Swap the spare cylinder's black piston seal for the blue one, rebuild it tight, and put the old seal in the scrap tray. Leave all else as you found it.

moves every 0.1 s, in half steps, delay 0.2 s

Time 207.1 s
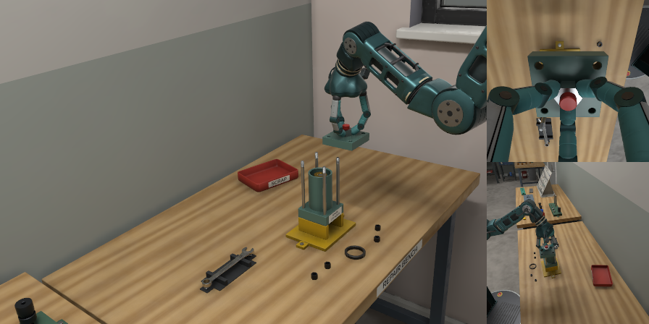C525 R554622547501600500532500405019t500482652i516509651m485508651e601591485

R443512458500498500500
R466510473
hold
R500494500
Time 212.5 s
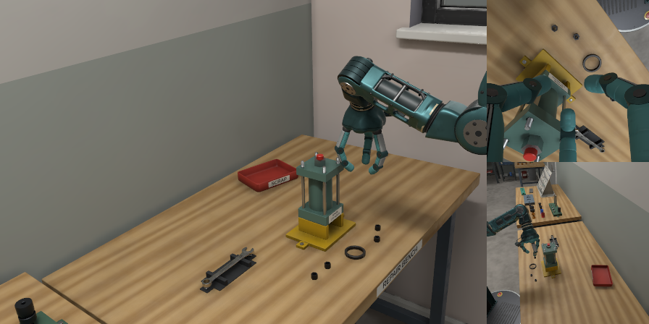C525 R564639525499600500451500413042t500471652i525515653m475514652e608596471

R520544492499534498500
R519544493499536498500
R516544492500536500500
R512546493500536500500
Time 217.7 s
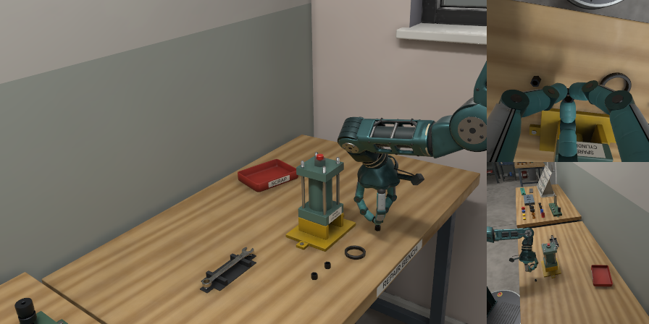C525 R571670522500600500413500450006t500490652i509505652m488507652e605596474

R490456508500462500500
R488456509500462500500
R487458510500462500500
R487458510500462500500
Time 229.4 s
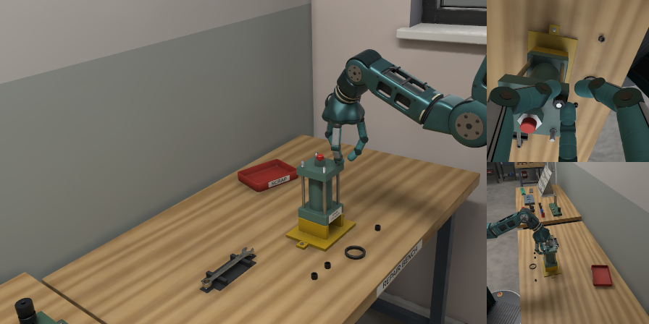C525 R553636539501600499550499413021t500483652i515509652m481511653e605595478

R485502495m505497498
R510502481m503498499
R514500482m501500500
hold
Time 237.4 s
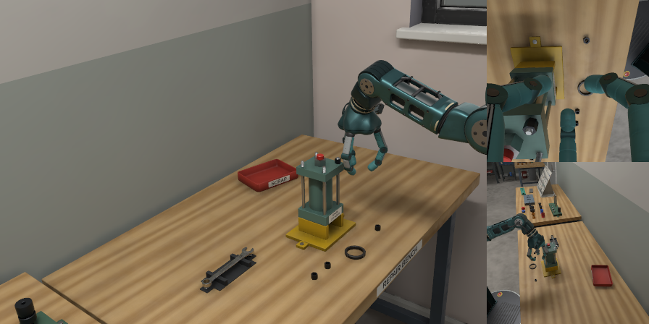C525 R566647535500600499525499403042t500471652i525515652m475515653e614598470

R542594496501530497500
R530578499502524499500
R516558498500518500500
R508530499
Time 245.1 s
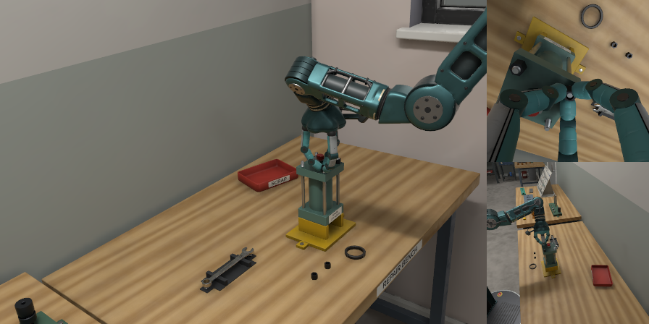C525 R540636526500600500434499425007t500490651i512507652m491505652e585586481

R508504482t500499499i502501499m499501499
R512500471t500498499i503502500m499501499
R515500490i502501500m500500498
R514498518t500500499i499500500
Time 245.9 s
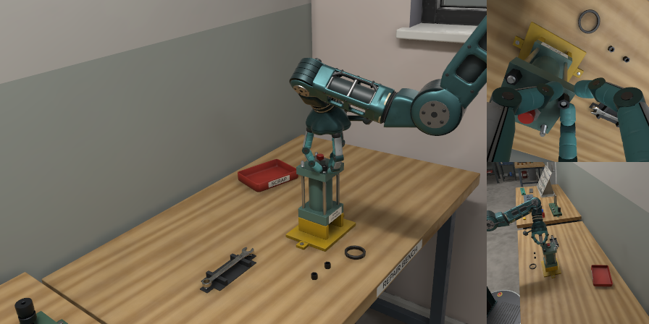C525 R542636525500600501433500425019t500485651i514508651m481511654e587588480

R466498490t500499500m499500500
R460498481
R478500476
R506502476i496498499
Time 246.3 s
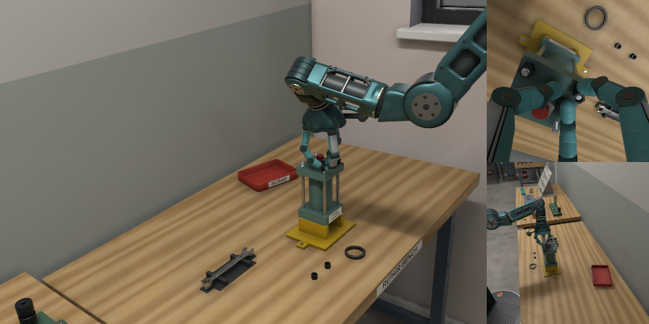C525 R539636527500600500433500426018t500484651i519511653m487507651e582585482

R527502476t500501500i499500500
R538502476
R532498494t500506498
R517498517t500504499
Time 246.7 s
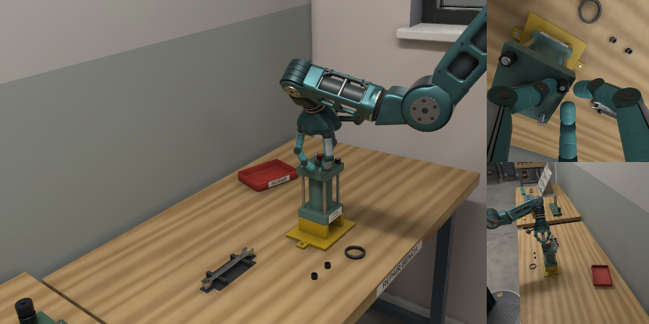C525 R539636523500600500433500426019t500479653i514508652m485508652e587588478

R507502534t500501500m501499500
R502502542m504498499
R489502528t500499500m506497498
R477498507t500499500
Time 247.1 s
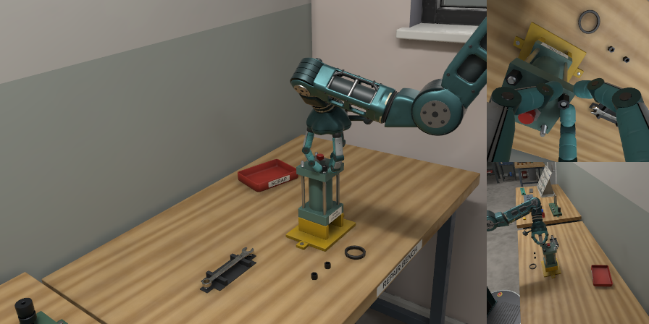C525 R542636526500600501433500426019t500484652i514508652m481511653e587587481

R468496489m501500500
R462498480
R478500476i495497498
R503502475i496498498
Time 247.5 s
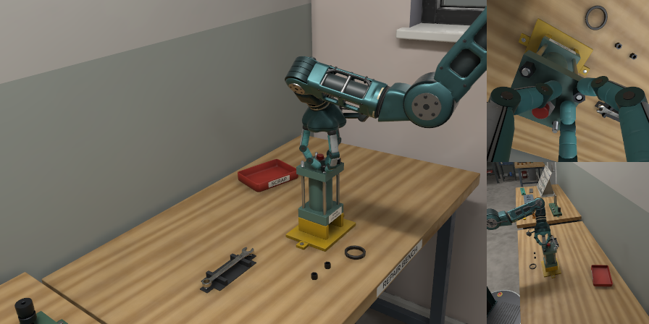C525 R539636527500600500433500426020t500483652i519511654m485508652e582585482

R525502477t500501500i499500500
R539502478
R534500493t500506498
R519498516
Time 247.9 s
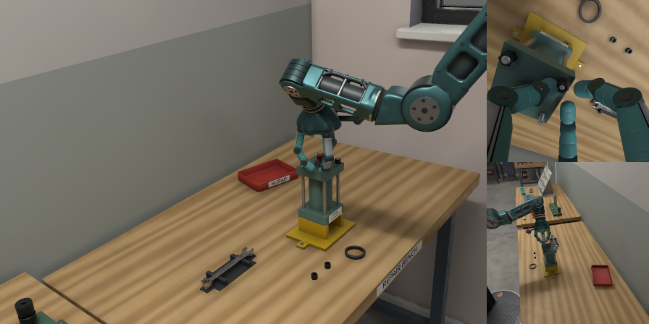C525 R539636524500600501433500426020t500479653i514508652m485509652e587588478

R506502532t500501500
R501504540t500499500
R489502528m506497497
R477498507
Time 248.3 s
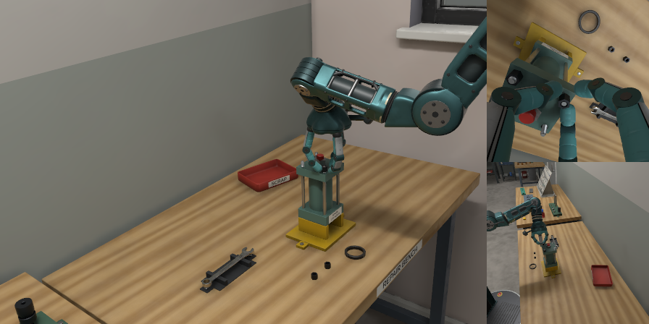C525 R542636526500600501433500426020t500484652i515509652m481511654e587587481

R468498489m501500499
R462498480m499500500
R480500476i495497498m499501501
R506502476i496498498
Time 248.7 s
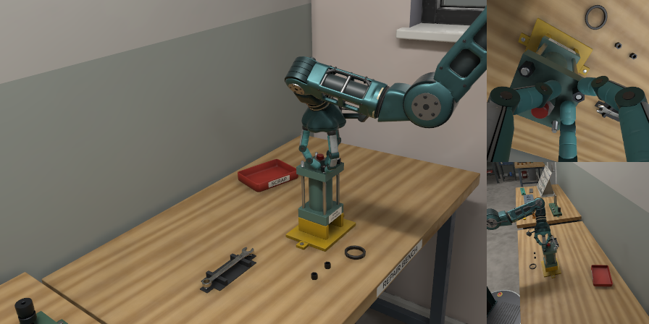C525 R539636527500600500433500426021t500483652i519511654m486508651e582585482

R527502476t500501500i499500499
R538502476
R532500494t500505499
R517498517t500503499i501500501
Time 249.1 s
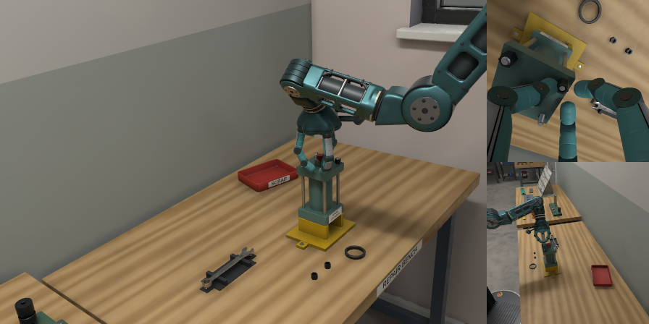C525 R539636523500600501433500426020t500479653i514508652m484509652e587588478

R507500534t500501500
R500502543t500499500
R489502528t500499500m506497498
R477500507
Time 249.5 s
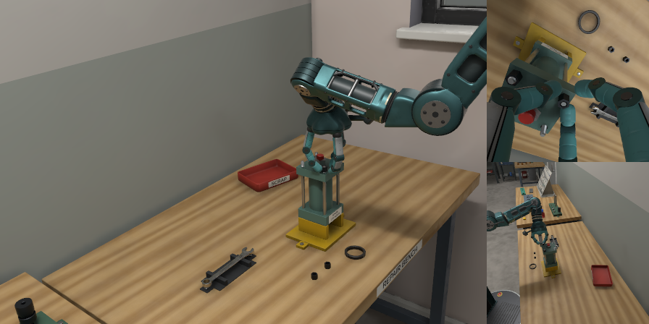C525 R542636525500600501433500426022t500483652i515509652m480512654e587588480

R468498489m501499499
R464498480
R480500476i495497497m499501500
R506502476i496498498
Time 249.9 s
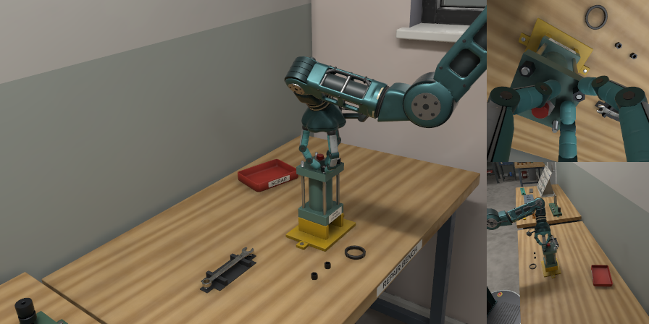C525 R539636527500600500433500426021t500482652i519511654m485508652e582585482

R525502477i499499500
R538502476
R532500494t500505498
R518498519t500503499
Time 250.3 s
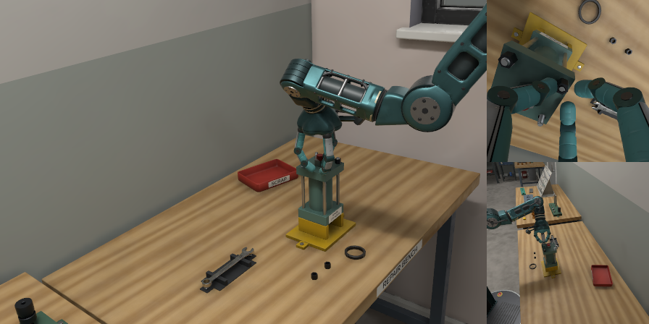C525 R539636523500600501433500426021t500479653i515509652m484509652e587588478

R507500534t500501500
R500502543m504498499
R489502528m506497498
R477500507t500499500i501500500
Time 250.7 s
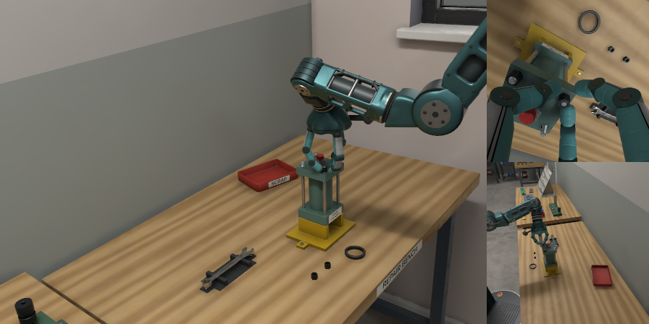C525 R542636526500600501433500426022t500483652i515509653m480511654e587587481

R467498487m501499499
R461498479m499500500
R480500476i495497497
R506502476i497498498
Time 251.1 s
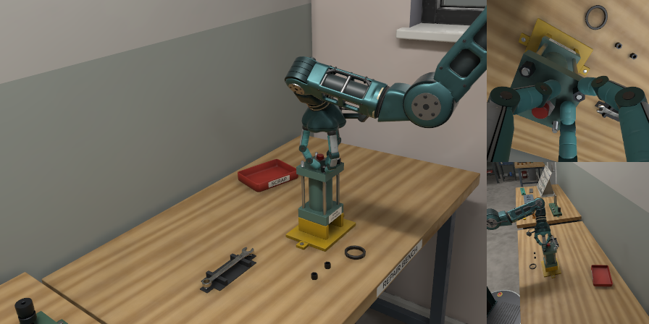C525 R539636527500600500433500426022t500482652i519511654m485509652e582585482

R528502478t500501500i499499499
R539502478
R532500494t500505499i500500501
R517498517
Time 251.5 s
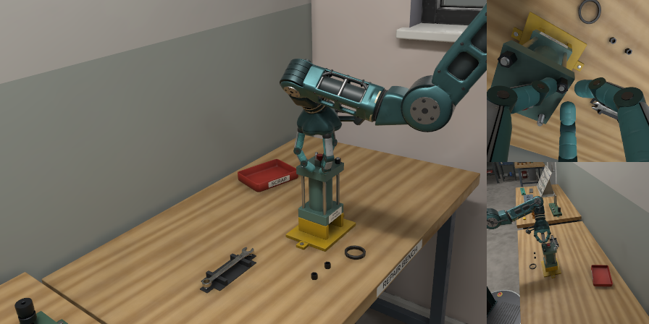C525 R539636523500600500433500426021t500479653i515509652m484509652e587588478

R507500534t500501500
R501502540m504498499
R492502518t500499500m506497498
R485500489
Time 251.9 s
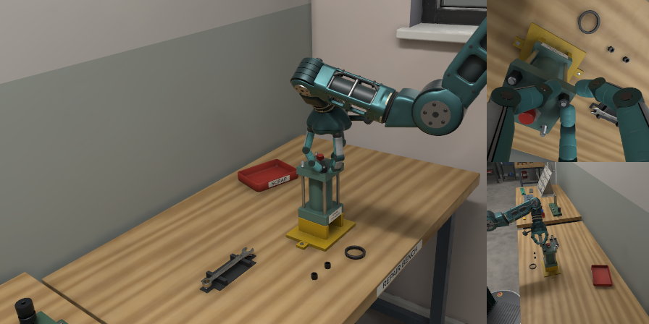C525 R542636526500600501433500426022t500483652i515509653m480511654e587587481

R488498481m501499500
hold
hold
R498500501
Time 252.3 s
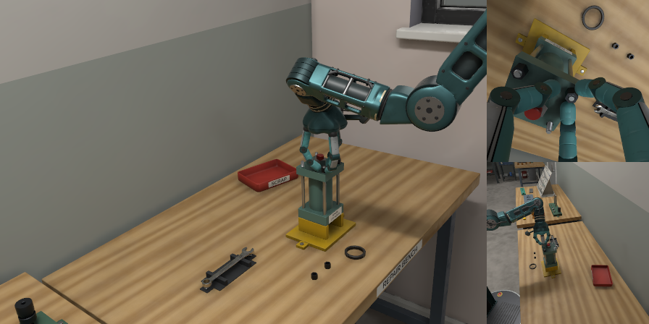C525 R541636526500600500433500426019t500482652i516509653m485509652e585587480

R502500499
R507502486
R511502474
R513500490
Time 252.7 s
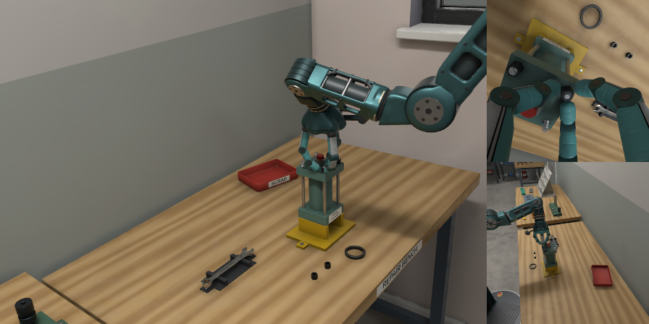C525 R540636525500600500433500426019t500482652i516509653m485509653e586587480

R513500516
R508500536
R504502542
R491502525m504497498
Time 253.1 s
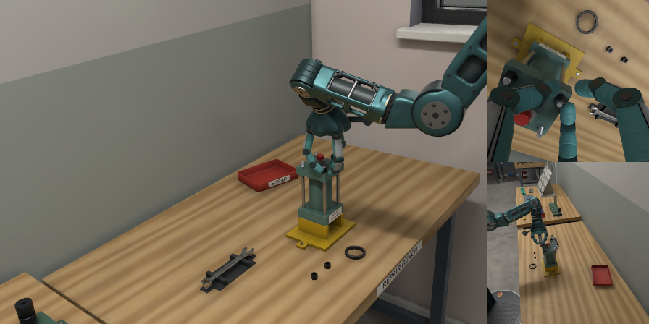C525 R542636524500600500433500425022t500482653i516509653m481511654e587588480

R474500506m503498498
R466498490m501500499
R462498480i499499499
R480502476m499501501
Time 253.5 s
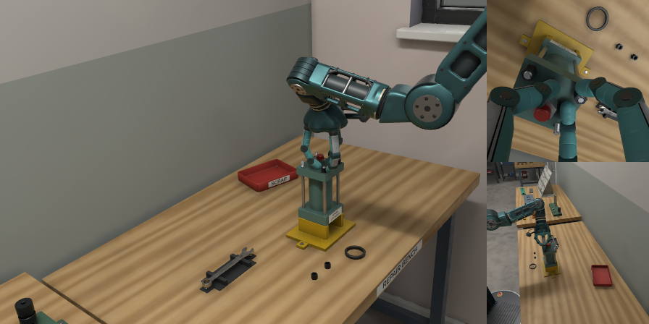C525 R541636528501600500433500426021t500482652i518511654m485509652e584585482

R506502476i497498498
R525500477i499499500
R538502476t500503499
R530500495t500505498
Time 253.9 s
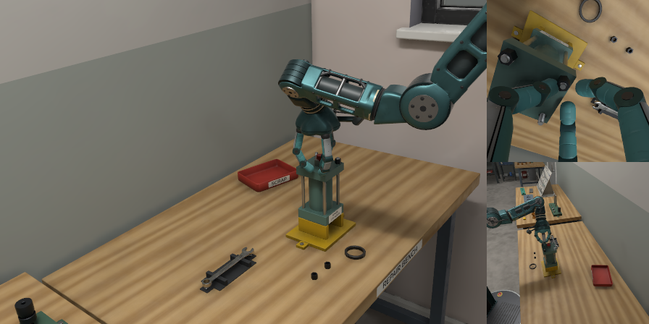C525 R537636524500600501433501426022t500478654i516509652m484509652e585587479

R518498519t500503499
R505500535t500501500
R500502543m504498498
R489502528m506497498
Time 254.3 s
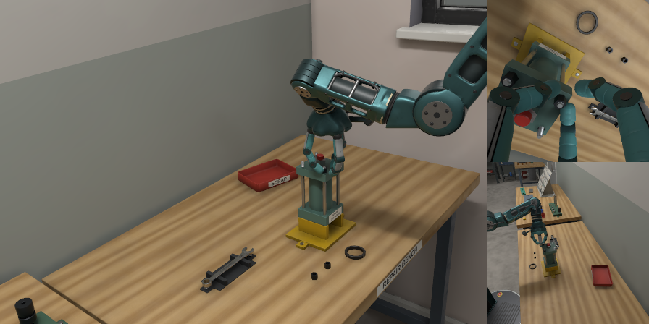C525 R543636524500600500433500425022t500482652i515509653m480512654e587588480

R477500507t500499500m504498498
R468498489m501499500
R462498480m499500500
R478500476
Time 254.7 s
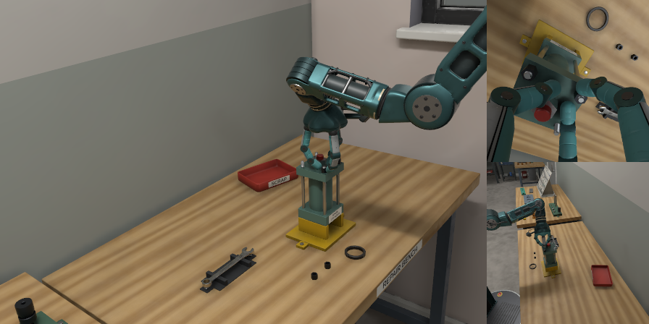C525 R541636529501600500433500426020t500482652i518510653m485509652e585586482

R505502474i496498498
R527502476i499499499
R539502478t500503499
R531500496t500506498
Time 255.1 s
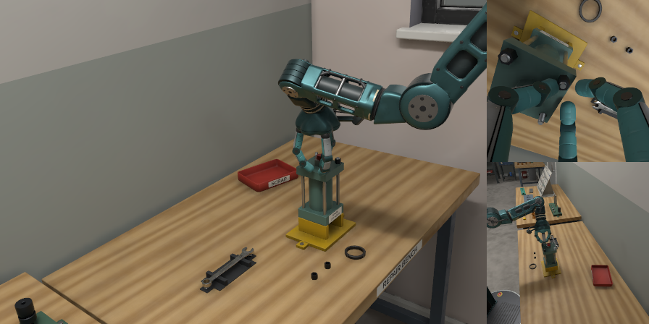C525 R536636525500600501433501426021t500479653i516509653m485509652e584586480

R518500519t500503499
R507500534t500501500
R499502541
R489502528t500499500i501500500m506497498
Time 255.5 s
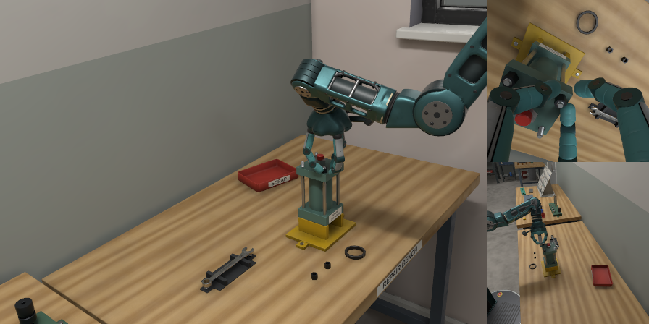C525 R543636524500600500433500425022t500483652i515509652m480512654e588588480

R477498507t500499500
R468498489
R465498482m500500501
R480500478i495497498m499500500
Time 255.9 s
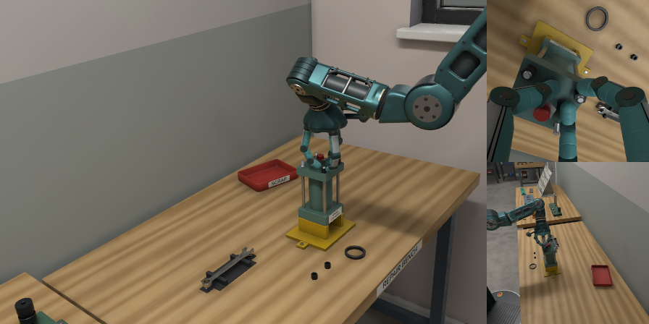C525 R541636529501600500433500426022t500482652i519511653m485509652e585586482

R506502476i497498499
R527502476t500501500i499499500
R536502477t500504499
R528500495t500506499
